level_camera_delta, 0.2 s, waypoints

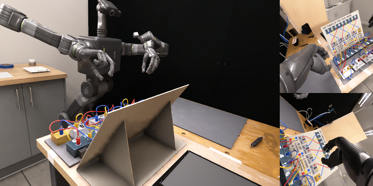R -128 161 684, 45 74 -50, 86 -50 3, 26, tips 15 26 124, 24 67 125, 7 67 125, -10 41 66, -22 39 59. L 50 173 924, -25 92 -29, -63 7 78, 26, tips 14 -26 125, 24 -67 125, 6 -68 125, -10 -40 66, -21 -39 60. Base. Camera 1292, 3 32 95, 100 -8 0

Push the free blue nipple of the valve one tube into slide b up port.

done
